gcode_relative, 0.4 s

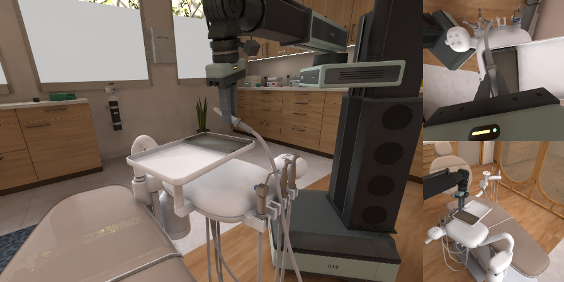R 470 554 920, -2 -21 -98, 45 87 -20, 16. Camera 415 1087 1016, 19 -94 -29, -98 -19 -4

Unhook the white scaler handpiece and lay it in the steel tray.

G91 G1 X15.7 Y-7.8 Z1.7 A11.6 B10.8 C-1.7 S0.0
